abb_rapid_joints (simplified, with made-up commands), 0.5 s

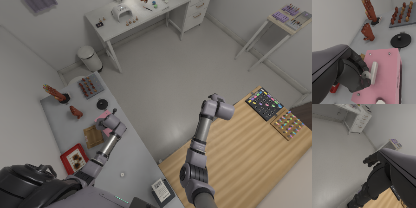R joints 20 -12 81 -13 -64 2, 597 -185 315, 0 0 -100, 100 0 0, 96, tips 15 -12 123, 26 105 124, 5 106 125, -16 106 122, -40 102 103. L joints -17 7 88 -28 -84 115, 254 422 164, 2 -1 -100, 29 -96 1, 16, tips 14 -29 124, 22 -60 126, 5 -59 125, -12 -43 55, -28 -40 51. Torso joints 745. Base. Camera 212 21 1052, 34 14 -93, 38 -93 0
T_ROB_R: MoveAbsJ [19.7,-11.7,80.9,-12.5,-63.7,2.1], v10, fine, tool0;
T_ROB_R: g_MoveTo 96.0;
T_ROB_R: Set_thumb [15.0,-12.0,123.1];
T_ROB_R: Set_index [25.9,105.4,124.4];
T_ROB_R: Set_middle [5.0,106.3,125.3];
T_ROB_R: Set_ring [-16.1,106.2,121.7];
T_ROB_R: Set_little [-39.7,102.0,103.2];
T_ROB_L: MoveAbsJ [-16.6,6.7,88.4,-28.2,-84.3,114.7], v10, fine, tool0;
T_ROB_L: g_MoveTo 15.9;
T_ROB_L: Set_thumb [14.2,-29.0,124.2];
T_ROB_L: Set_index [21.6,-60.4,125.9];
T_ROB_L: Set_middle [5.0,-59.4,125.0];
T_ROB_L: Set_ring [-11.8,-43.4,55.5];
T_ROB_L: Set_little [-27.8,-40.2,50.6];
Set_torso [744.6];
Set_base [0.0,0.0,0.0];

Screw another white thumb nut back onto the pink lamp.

T_ROB_R: MoveAbsJ [19.7,-11.7,80.8,-12.5,-63.7,2.1], v10, fine, tool0;
T_ROB_L: MoveAbsJ [1.9,14.8,71.9,2.0,-108.7,158.1], v300, fine, tool0;
T_ROB_L: g_MoveTo 1.4;
T_ROB_L: Set_thumb [16.0,-41.7,120.7];
T_ROB_L: Set_index [20.6,-52.0,123.2];
T_ROB_L: Set_middle [5.0,-55.7,123.9];
T_ROB_L: Set_ring [-11.6,-42.8,55.8];
T_ROB_L: Set_little [-27.3,-39.4,51.2];
Set_base [0.0,0.1,0.0];
